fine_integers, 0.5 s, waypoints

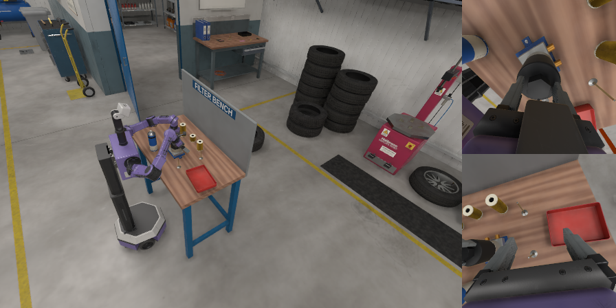R 484 -234 1274, 57 1 -82, 3 -100 0, 94. L 483 25 1181, 0 0 -100, 84 -54 0, 59. Base. Camera -13 -1639 2517, 43 62 -66, 86 -50 9
48355,-23357,127406,-29934,-424,-9305,9400,48300,2487,118115,27547,15023,15,5944,0,0,0

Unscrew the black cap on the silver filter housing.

48346,-23333,127421,-29935,-425,-9306,9400,48294,2489,118172,27520,15079,9,3153,1,0,-1
